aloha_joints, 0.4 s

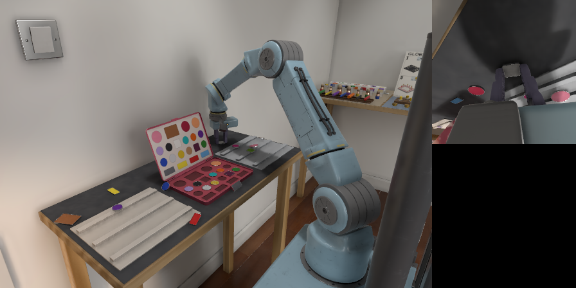R joints 26 38 9 85 -25 68 -7, 596 -194 16, 0 1 -100, -46 -89 -1, 25. Torso joints 320. Camera -72 631 441, 59 -71 -38, -77 -63 -1
[0.453, 0.655, 0.165, 1.484, -0.435, 1.191, -0.115, 0.35, 0.320]

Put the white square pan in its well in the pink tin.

[0.469, 0.540, 0.218, 1.607, -0.411, 1.196, -0.211, 0.30, 0.320]
